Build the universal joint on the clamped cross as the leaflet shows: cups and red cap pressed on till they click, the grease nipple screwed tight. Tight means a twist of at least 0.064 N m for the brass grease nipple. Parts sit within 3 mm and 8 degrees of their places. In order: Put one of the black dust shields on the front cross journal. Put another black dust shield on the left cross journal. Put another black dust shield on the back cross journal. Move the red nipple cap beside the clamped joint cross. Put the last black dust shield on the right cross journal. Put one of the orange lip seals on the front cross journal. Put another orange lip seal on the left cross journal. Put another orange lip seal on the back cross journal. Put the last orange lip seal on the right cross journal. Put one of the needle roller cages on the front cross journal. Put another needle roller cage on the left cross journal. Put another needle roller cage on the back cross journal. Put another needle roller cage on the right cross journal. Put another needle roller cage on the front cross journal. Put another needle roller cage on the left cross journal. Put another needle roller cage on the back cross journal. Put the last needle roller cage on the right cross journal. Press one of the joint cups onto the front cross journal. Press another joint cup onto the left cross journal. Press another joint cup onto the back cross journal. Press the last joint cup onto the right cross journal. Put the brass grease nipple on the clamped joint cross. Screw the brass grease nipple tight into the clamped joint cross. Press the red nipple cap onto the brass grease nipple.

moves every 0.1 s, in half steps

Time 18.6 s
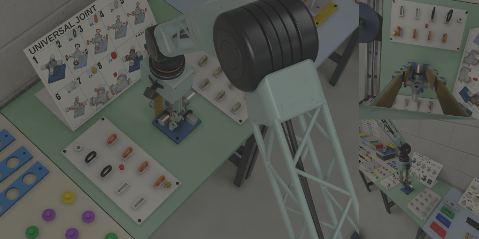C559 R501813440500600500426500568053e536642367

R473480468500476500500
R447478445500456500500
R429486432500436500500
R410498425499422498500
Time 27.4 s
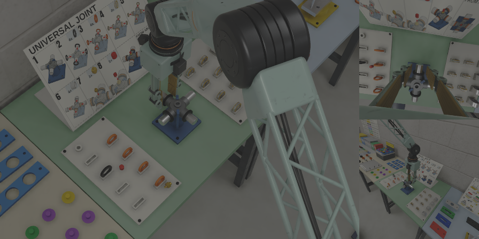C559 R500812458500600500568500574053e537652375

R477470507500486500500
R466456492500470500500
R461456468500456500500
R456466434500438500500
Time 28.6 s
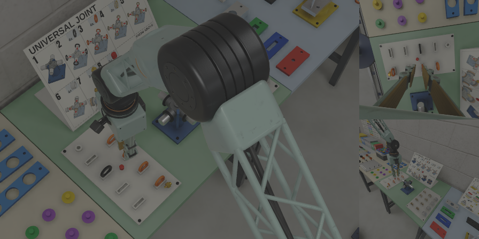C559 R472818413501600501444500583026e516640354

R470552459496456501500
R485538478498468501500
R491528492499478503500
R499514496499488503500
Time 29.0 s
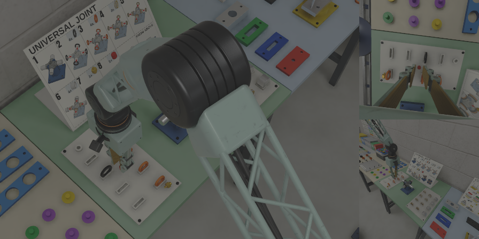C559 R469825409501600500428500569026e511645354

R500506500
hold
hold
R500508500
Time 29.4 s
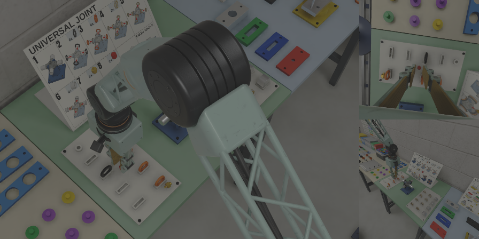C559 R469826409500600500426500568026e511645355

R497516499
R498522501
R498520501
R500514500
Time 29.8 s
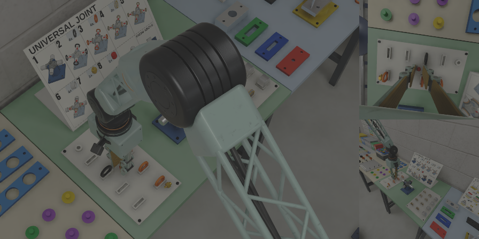C559 R469830409500600500427500568026e510648356

hold
R502502499
R502500499500500500481
hold
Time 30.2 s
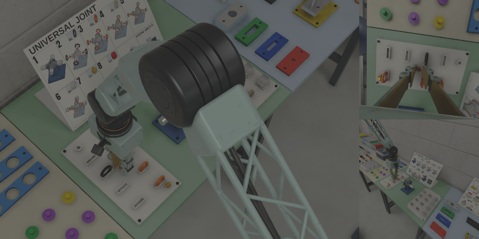C559 R469831409500600500427500568020e510648357

hold
hold
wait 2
R506484505
R519466513
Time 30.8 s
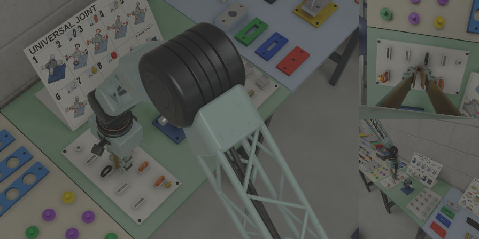C559 R469831409500600500427500568012e510647356

R552450526
R583450537
R612464536
R624480528
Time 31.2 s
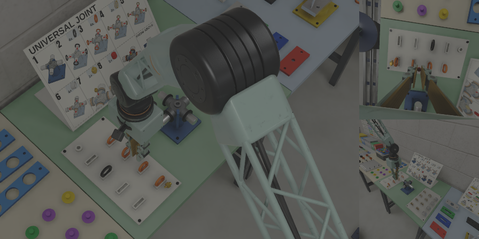C559 R485820415499600500427499568012e523639358

R628504513
R619522499
R599538488
R574542483
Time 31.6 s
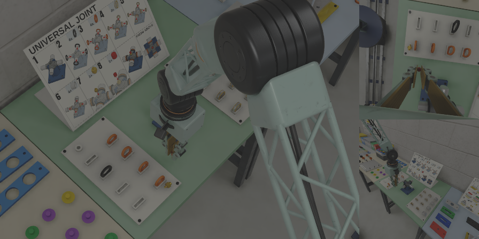C559 R509824416498600500427499568012e537637363

R546540486
R524530490
R511516495
R503506497
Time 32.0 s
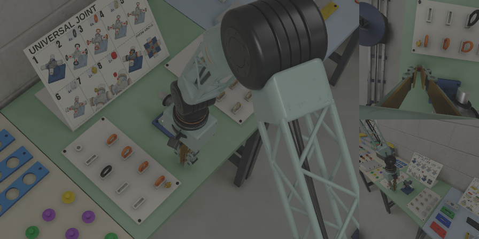C559 R516830414500600500427500568012e538639366

hold
hold
R500506500
R500510500
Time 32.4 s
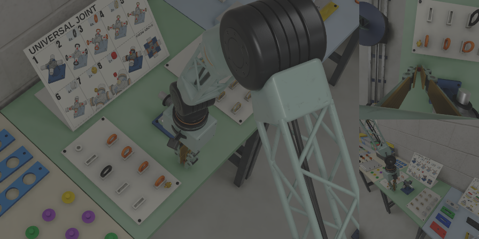C559 R516830414500600500427500568012e538640367

R500512500
R500508500500500500514
hold
hold
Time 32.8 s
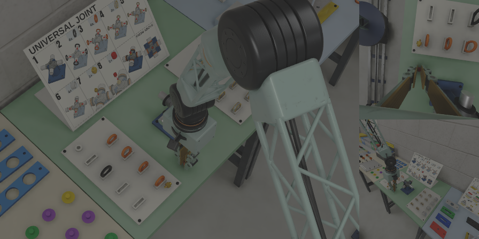C559 R516832414500600500427500568012e537641368

hold
hold
hold
hold
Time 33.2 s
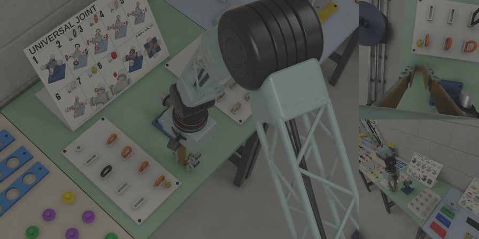C559 R516832414500600500427500568027e537641367

hold
R500482500
R498464501500498500500
R484450497500482500500
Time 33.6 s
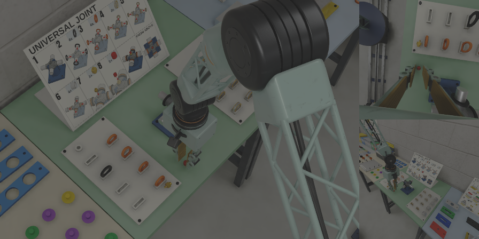C559 R516827414500600500425500567027e538638366

R467450494500464500500
R437454486500444500500
R412462481500428500526
R395474478499420498500
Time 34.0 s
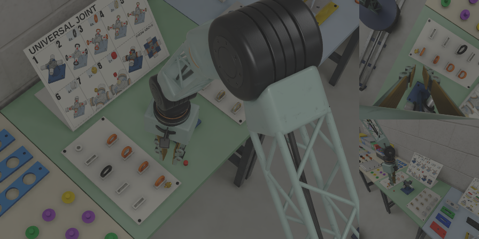C559 R504819411500600501407499536027e533633358

R390482476497420499500
R388488476498420501500
R388496478499418503500
R395500478499422503500
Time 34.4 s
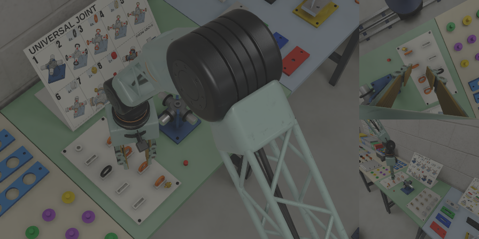C559 R478816406501600500405501470053e520635351

R404504480499428504500
R419508483499438504500
R439510485499448504500
R460514492499462504500
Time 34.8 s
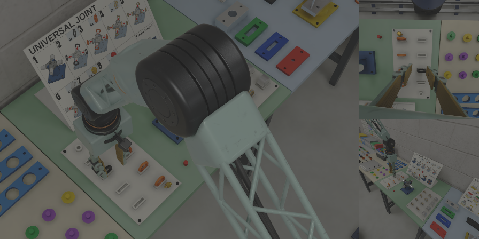C559 R463818402501600500426501433053e509639348

R477516494501474504500
R491510499501488502500
hold
hold
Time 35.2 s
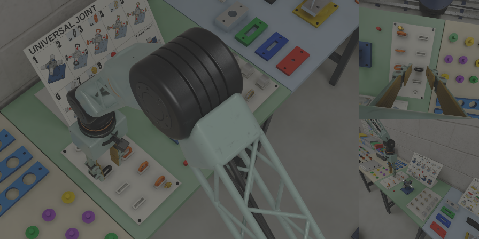C559 R461819402501600500432500427053e507641348

hold
R502518499
R502534499
R500544500
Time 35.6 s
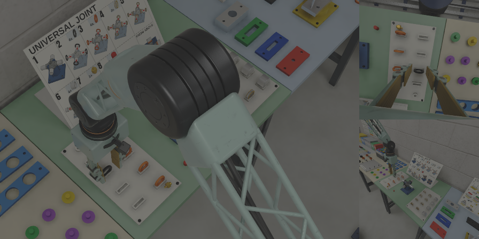C559 R461824402501600500432500427053e506643349

R500536500501500502500
R500524500
R500512500
hold
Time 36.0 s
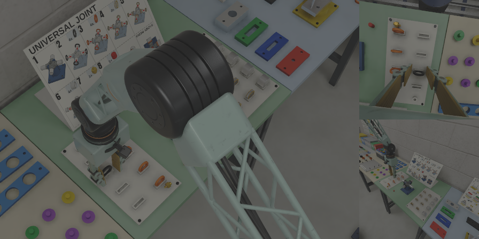C559 R461828402500600500432500427053e505646351

hold
hold
R500500500500500500478
hold
hold
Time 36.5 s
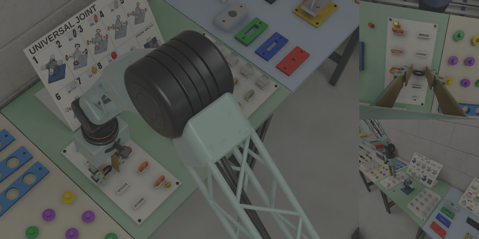C559 R461828402500600500432500427041e505646351

hold
hold
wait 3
R500492500
R503480503500498500500
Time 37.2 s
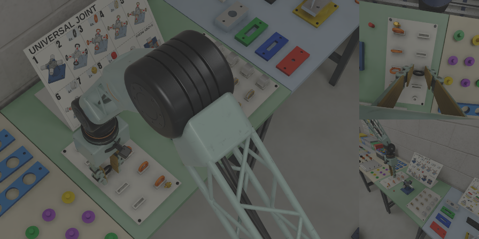C559 R461828402500600500432500427040e505646351

R515458514500486500500
R530440530500474500500
R555428554498464501500
R571428574497456499500
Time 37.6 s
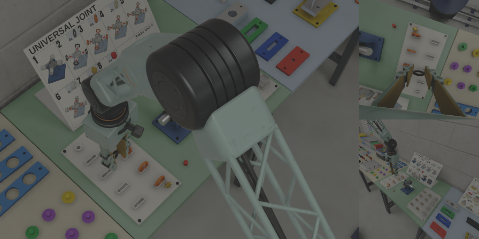C559 R469815410499600500449500414040e513639350

R586434587499452498500
R589444592501452497500
R592450595501452497500
R594458594501452497500
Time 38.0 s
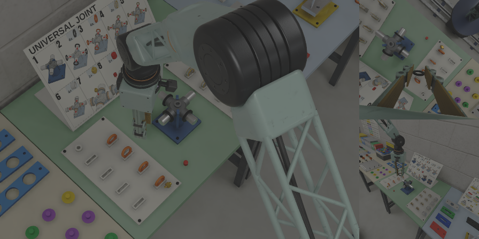C559 R488803429499600499482499402040e528635357

R595464596501450497500
R597470598504448499500
R597480598503448497500
R597488598503446497500
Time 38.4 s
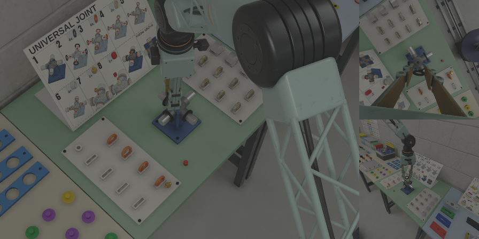C559 R508797449499600499520499402040e542636365

R595500598504442499500
R592514593504442499500
R578530574504446499500
R555544554504450499500
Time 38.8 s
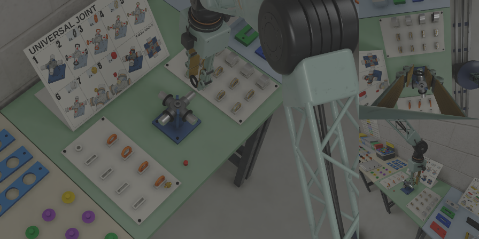C559 R526800466499600498558499418040e553644376

R527556525504460499500
R503560503506470498500
R488552487505482496500
R484536482503490497500
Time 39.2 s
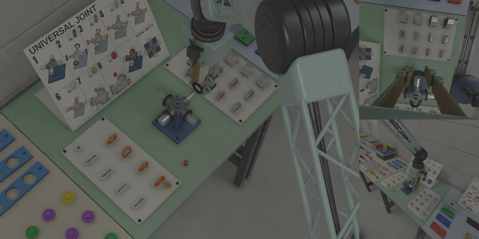C559 R527811467500600500573500431040e553651381

R488518487
hold
hold
R500500500499500503500
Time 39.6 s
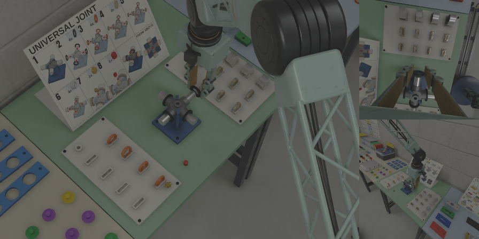C559 R525813466500600500573500432040e551651380

R500500500
hold
hold
R497500497
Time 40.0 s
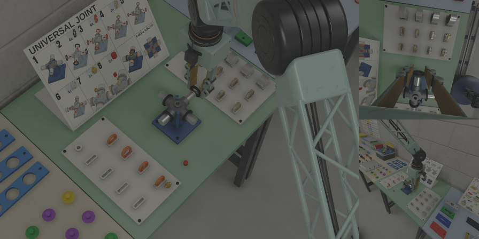C559 R525813466500600500573500432040e552651381

R492500494
R491500490
R490500488
R488498487
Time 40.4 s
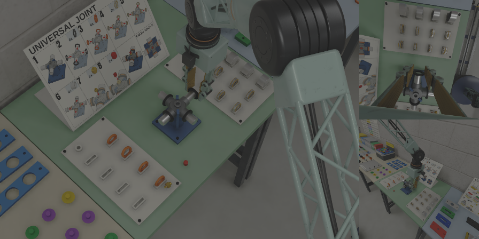C559 R524813464500600500573500432040e551650380

R485498484
R484500482
R484500482
R485500484
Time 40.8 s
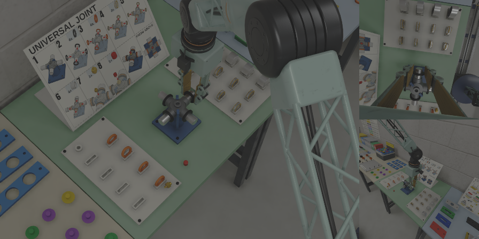C559 R520813460500600500573500432040e549649378

R485500484
R490500488
R494500494
hold
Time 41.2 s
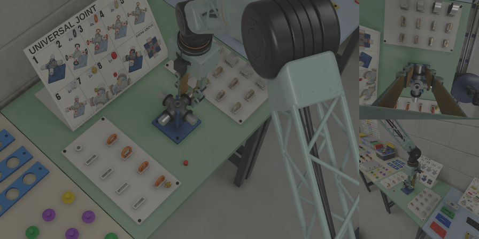C559 R518813458500600500573500432040e547648377

hold
R500500500500500500514
R500500500500500500513
hold
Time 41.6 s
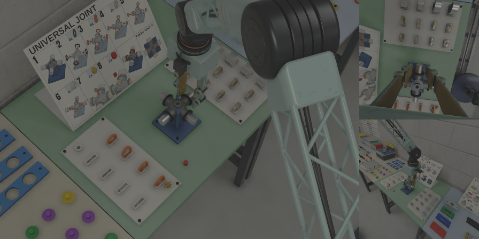C559 R518813458500600500573500432053e547648377

hold
hold
hold
R508486506500506500500
R515470508500512500500
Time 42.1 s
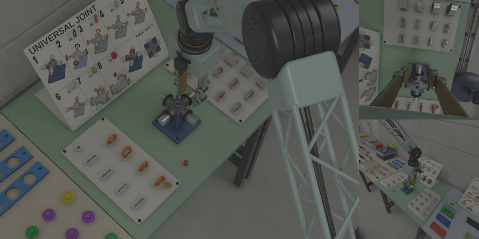C559 R519811459500600500571500430053e548648377

R516454497500526500500
R509452476500538500500
R494458441500554500500
R479468412499566498495
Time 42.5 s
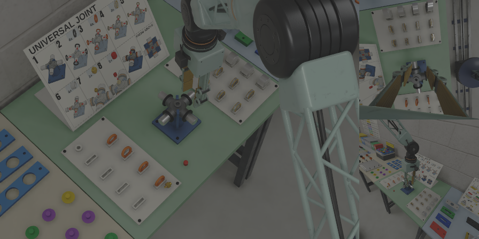C559 R520802451499600501545501411053e550639371

R467486393499570498500
R462500384497570499500
R461516380496568499500
R457524383496566499500
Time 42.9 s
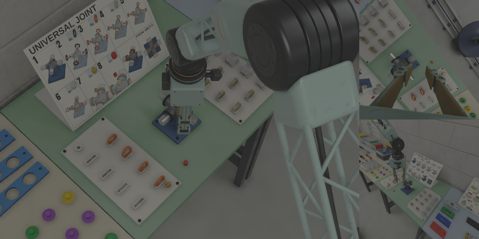C559 R513802431500600502502502400048e544628358

R458534385496564499500
R459542389496562501500
R462548399494556502500
R466550410494552502500
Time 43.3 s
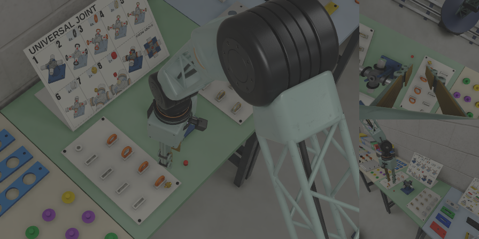C559 R505810408500600502458502409048e535626351

R474546429496544501500
R481540445496536501500
R487532466496526501500
R492526481496518501500
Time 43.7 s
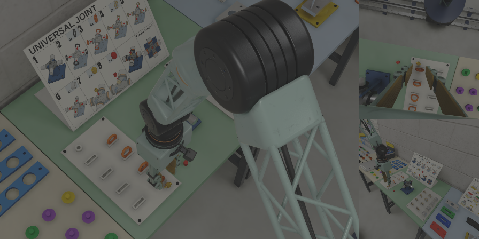C559 R500820395501600501434501425048e528629350

R496514493
hold
hold
hold
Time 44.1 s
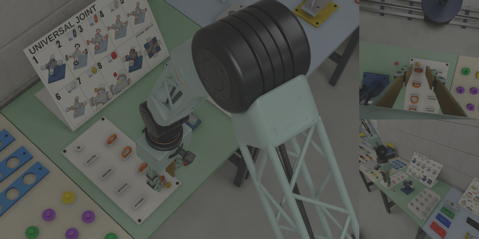C559 R500821395500600500432500426048e527630351

R500516500
R500530500500502500500
R500538500
R499534498
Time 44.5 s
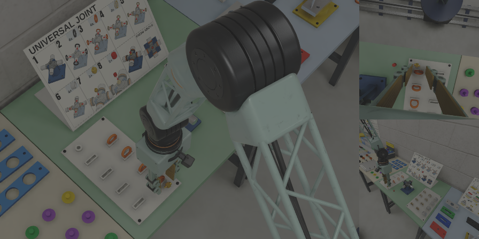C559 R500826395500600499432500427048e526633354

R500522500
R500512500
hold
R500502500500500500478
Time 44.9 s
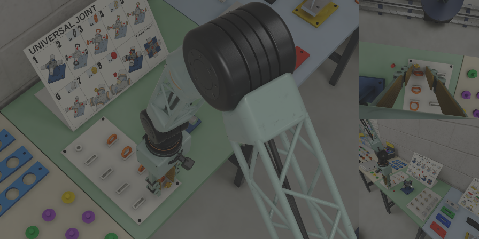C559 R500829395500600500432500427048e525636356

hold
hold
hold
hold
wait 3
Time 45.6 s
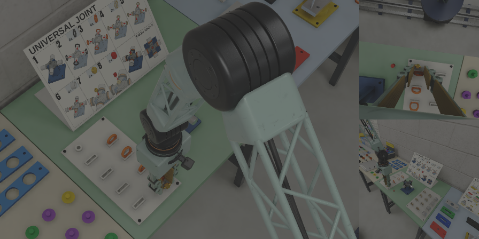C559 R500829395500600500432500427035e525636356

R500492500
R503480503
R514468517
R531462539
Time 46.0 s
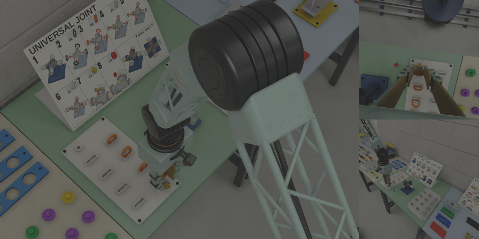C559 R502824397500600500432500427035e527633354

R555458569
R574460590
R583464604500500500500
R581470605
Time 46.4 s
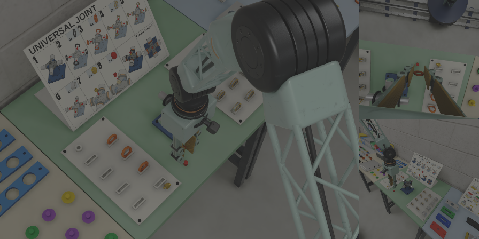C559 R517816416499600498432498427035e541631359

R569476594
R554484580
R534490561
R519494542
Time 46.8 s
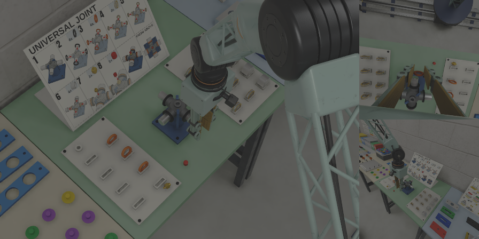C559 R526813430499600498432498427035e551633366

R507498521
hold
hold
hold
